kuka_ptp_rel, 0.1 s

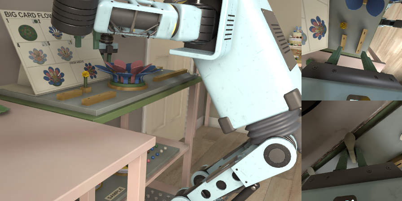R joints 118 14 -88 34 82 -83 46, 724 -239 831, 10 -5 -99, -43 -90 0, 26. L joints 124 61 -70 121 -76 109 -27, 418 288 991, 0 0 -100, -100 -2 0, 59. Torso joints 343. Base. Camera -244 1119 1085, 44 -86 -25, -88 -47 5

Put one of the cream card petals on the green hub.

R: GRIP(23.4)
